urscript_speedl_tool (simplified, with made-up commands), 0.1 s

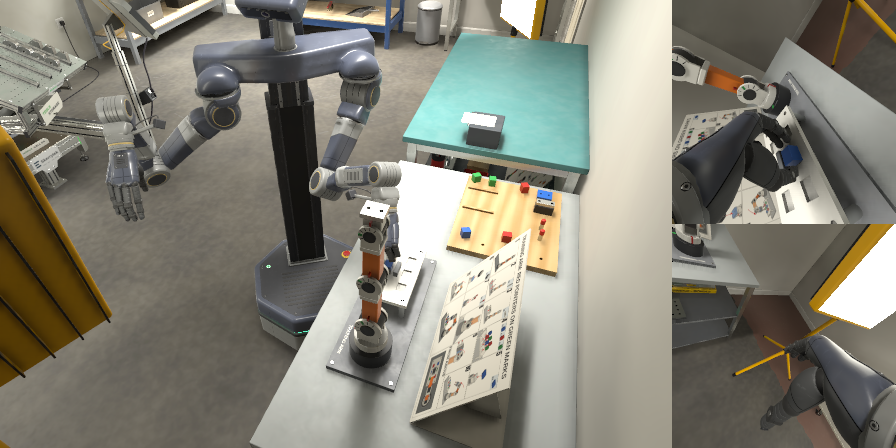R -534 714 899, 0 100 0, 18 0 -98, 96, tips 15 -12 123, 21 106 124, 4 106 125, -13 107 122, -28 104 102. L 108 874 806, 30 95 -12, 38 0 93, 37, tips 15 -21 124, 23 -73 126, 6 -72 125, -10 -41 60, -22 -41 54. Base. Camera 972, -2 67 74, 100 3 0

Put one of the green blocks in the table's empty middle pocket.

right: speedl(in_tool([0.000, 0.000, 0.000, 0.00, 0.00, 0.00]), a=5)
right: rq_move(0)
right: set_thumb([0.000, 0.000, 0.000])
right: set_index([0.000, 0.000, 0.000])
right: set_middle([0.000, 0.000, 0.000])
right: set_ring([0.000, 0.000, 0.000])
right: set_little([0.000, 0.000, 0.000])
left: speedl(in_tool([-0.056, 0.033, -0.128, -0.05, 0.00, -0.12]), a=5)
left: rq_move(164)
left: set_thumb([0.000, 0.000, 0.000])
left: set_index([0.000, 0.000, 0.000])
left: set_middle([0.000, 0.000, 0.000])
left: set_ring([0.002, -0.004, 0.019])
left: set_little([0.000, 0.000, 0.000])
set_base([0.000, 0.000, 0.00])
